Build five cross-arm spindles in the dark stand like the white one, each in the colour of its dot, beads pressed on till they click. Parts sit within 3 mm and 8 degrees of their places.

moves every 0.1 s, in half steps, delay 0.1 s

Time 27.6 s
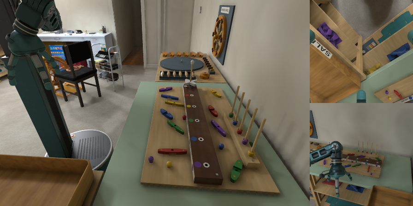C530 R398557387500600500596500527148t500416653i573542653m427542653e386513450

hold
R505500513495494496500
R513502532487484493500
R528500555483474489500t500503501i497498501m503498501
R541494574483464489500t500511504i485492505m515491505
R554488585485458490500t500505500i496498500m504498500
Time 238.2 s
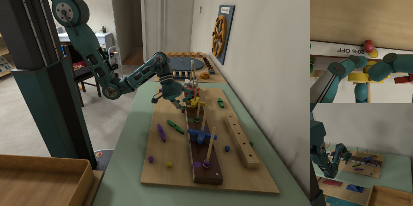C530 R533607418555583511527469591011t500502651i517510613m483510613e449587430

R500496498502502500500t500498501
R500488498504506497500
R497488496507510493500
R497498496512514487500
R497506496515516485500
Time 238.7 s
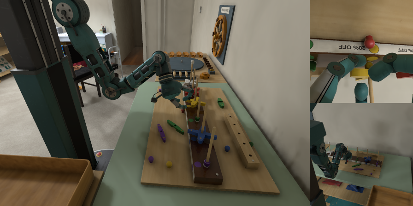C530 R533605417559580511531465589010t500500652i517510613m483510613e449587430

R497506496517518484500
R495508497518518486500
R497510496518516486500
R497508496514512489500
R498504498507506493500
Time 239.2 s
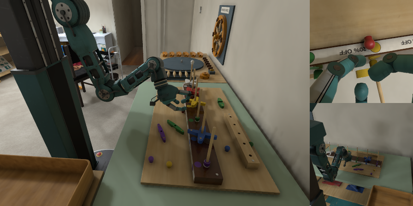C530 R533607416570570513538448577010t500500652i517510613m483510613e442589429

hold
R500500500500500500500
hold
R502506500
R502520500
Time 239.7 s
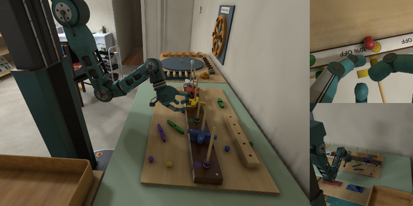C530 R533607416572568513538446575010t500500652i517510613m483510613e440590429

R500526500
R500528502
R502526502
R504516501t500497502
R505506505t500497502
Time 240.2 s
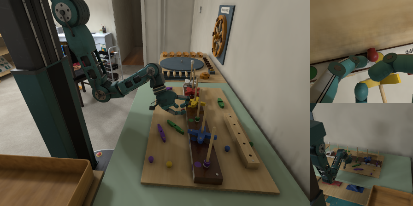C530 R532613416572568513538446575011t500502651i517510613m483510613e438590429

R505502515t500496502
R506502527t500497502
R503502534
R498500537
R489498537
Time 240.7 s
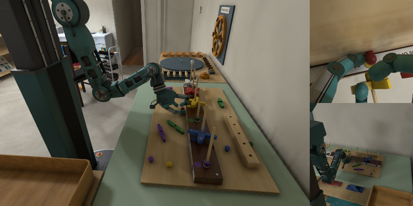C530 R533613422572568513538446575011t500498654i517510613m483510613e438591431

R482500530t500501499
R481500524t500502499
R487500515
R495500505
R500488498
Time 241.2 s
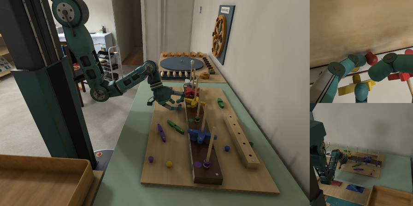C530 R529613428572568513538446575010t500500653i517510613m483510613e434591432

R502466498
R502460498
R500476500
hold
hold
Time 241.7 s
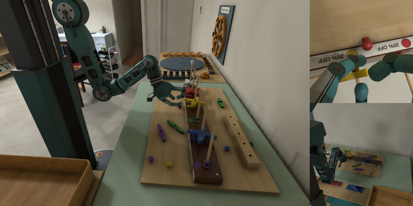C530 R529607428572568513538446575010t500500653i517510613m483510613e437591432

hold
R502472500495496497500
R502442498489492494500
R507420493480486494500
R513412485472482494500
R522412477469482498500
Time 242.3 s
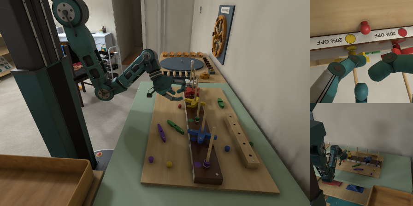C530 R530597427573567512532451581010t500500653i517510613m483510613e441590432

R528420470468482503500
R535430460467484507500
R538442455465484509500
R539450453468482513500
R541458453471482516500
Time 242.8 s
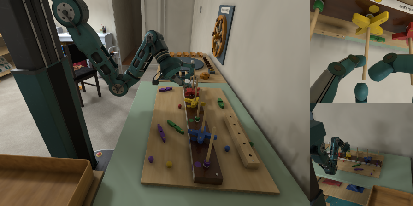C530 R537577418570572503518477596010t500500653i517510613m483510613e459583432

R545466450471482516500
R545474450471480516500
R544478446472478514500
R546480446472478512500
R546484446474476512500
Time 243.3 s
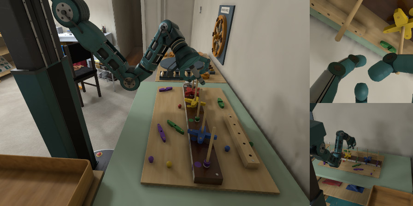C530 R548569405559581495502505600010t500500653i517510613m483510613e473574428

R546488448474476512500
R546490446474476512500
R546492448474474514500
R546494446476474513500
R548494445478474513500
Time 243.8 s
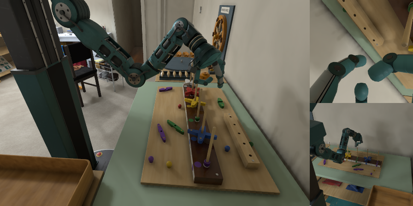C530 R560566391550586488478526594010t500500653i517510613m483510613e480567422

R548494445478472513500
R547494443479472515500
R549498441480472514500
R551500440481472516500
R553510438481470516500
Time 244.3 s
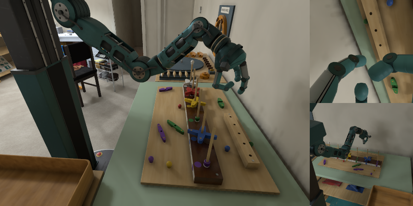C530 R573565375542589482451538579010t500500653i517510613m483510613e487557414

R554520438483470516500
R551542442485470515500
R545558450485470515500
R530572467488472513500
R517572482490476510500
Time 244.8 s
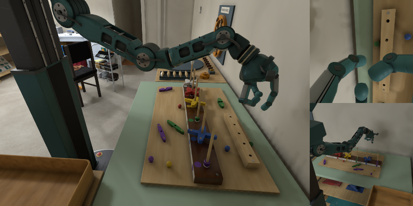C530 R586573360532592479427539556010t500500653i517510613m483510613e494542405

R505550495
hold
R500502500500500500500
hold
hold
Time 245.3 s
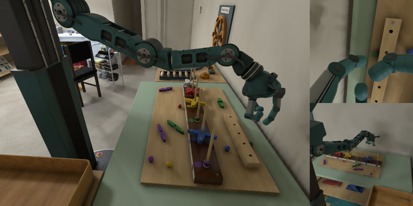C530 R587583357530593478419537546010t500500653i517510613m483510613e494539403

hold
R500510502e500512500
R500524502e500528500
R500542500e500544500
R500552500e498548500
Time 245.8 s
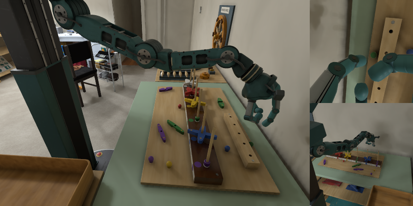C530 R587585358530593478419537546010t500500653i517510613m483510613e495541403

R500556500e498546500
R500548500e500542500
R500544500e500542500
R500538500e500544500
R500528500e500542500
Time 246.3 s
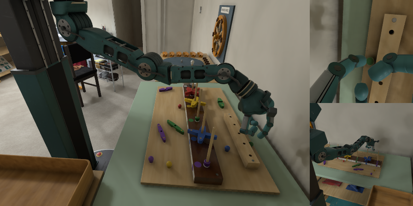C530 R588598358530593478419537546010t500500653i517510613m483510613e495553403

R500512500
R500502500
hold
hold
hold
